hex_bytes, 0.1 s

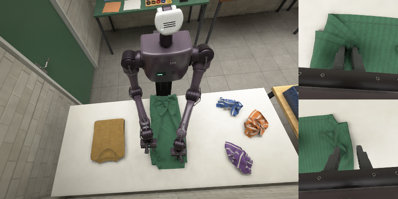R -87 1082 130, 2 93 -37, -100 0 -4, 35. L 119 1195 92, 1 95 -31, -100 0 -3, 14. Base. Camera 2014, -8 89 45, 100 9 0

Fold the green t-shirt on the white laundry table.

800800800800800800AF9800800800800800800E93800800800
